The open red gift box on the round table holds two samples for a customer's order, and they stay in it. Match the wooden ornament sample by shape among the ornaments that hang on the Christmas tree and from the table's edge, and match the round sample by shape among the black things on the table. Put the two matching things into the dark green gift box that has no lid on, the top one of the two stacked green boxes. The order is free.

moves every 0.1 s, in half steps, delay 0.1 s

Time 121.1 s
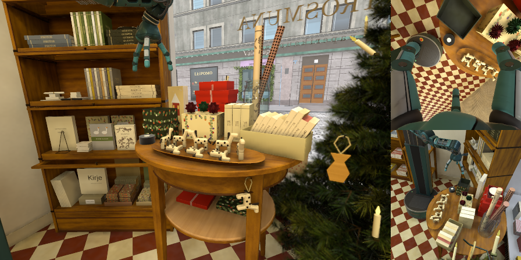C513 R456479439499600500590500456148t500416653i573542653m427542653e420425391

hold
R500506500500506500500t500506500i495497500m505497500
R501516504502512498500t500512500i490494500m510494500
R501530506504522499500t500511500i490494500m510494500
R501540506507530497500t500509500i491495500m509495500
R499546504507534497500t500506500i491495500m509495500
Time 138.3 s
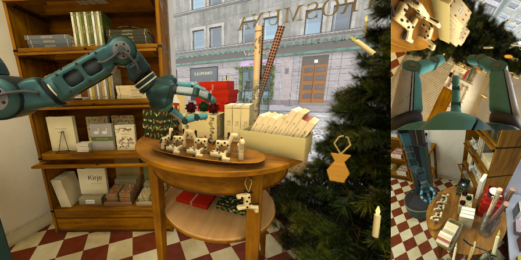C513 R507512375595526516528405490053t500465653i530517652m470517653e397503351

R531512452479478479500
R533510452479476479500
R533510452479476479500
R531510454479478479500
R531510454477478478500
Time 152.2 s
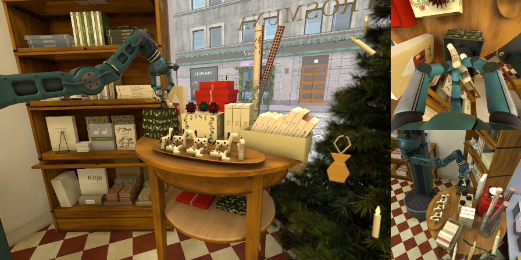C513 R462508462503599517412511454015t500488649i520512653m490506649e410493405

R500534502500508502500
R499544504500506502500
R502544502500504502500
R500542500
R500536498
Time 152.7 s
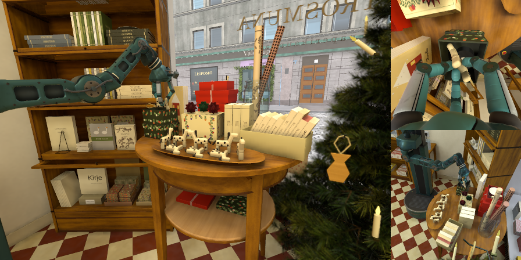C513 R462517463503599516410510457015t500488649i520512653m490506649e410501405

R500528500
R500522500
R500520500
R500518500
hold
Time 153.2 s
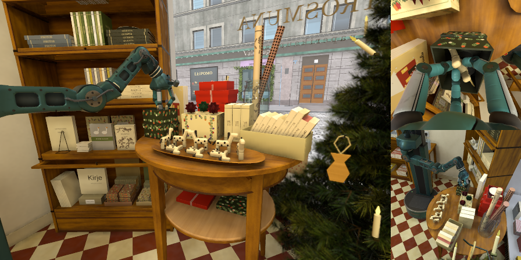C513 R462524463503599516410509458015t500488649i520512653m490506649e409508405

R500508498
hold
hold
Rt500490505i504502500m496502500
Rt500488505i503502499
Rt500486505i503502499
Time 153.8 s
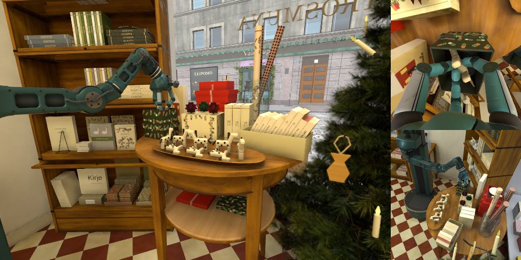C513 R462525463503599517410510458016t500488650i521512653m490506649e409508405

Ri504502499m496502499
Rt500502500i503502501m496502500
Rt500506499i502501501m497502501
Rt500507499i500500501m500500502
Rt500504499m502499501
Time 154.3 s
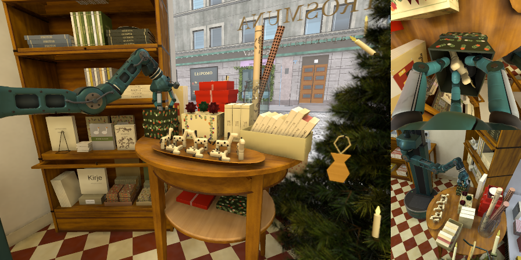C513 R462526462503599516410509458030t500478654i526515652m484509649e409509405

Rt500502499m502499501
Rm500500501
hold
Rm499500502
R500498500
